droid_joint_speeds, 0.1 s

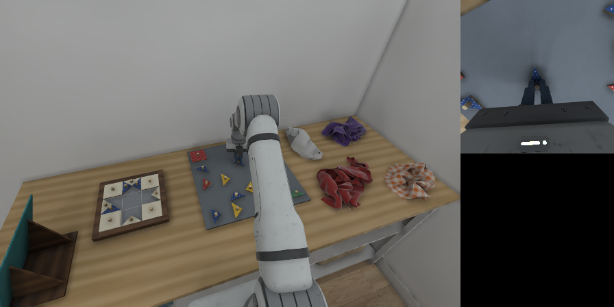R joints 11 60 73 0 47 4, 711 -129 828, 0 0 -100, -27 -96 0, 11. Torso joints 541. Base. Camera 3 126 1577, 70 -21 -68, -29 -96 0

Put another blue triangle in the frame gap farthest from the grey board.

[-0.02, -0.09, 0.02, 0.00, 0.08, -0.03, 1.00, 0.000, 0.000, 0.000, 0.00]
